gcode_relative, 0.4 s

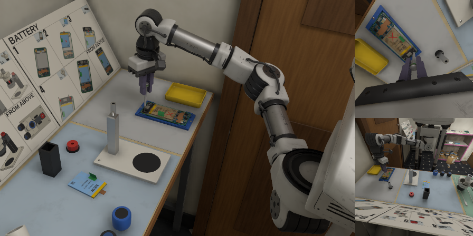R 784 -230 965, 0 0 -100, 30 96 0, 14. Base. Camera 281 561 1577, 34 -72 -61, -86 -50 10

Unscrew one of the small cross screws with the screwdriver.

G91 G1 X-0.1 Y-0.2 Z8.9 A0.0 B-0.1 C-5.9 S0.0
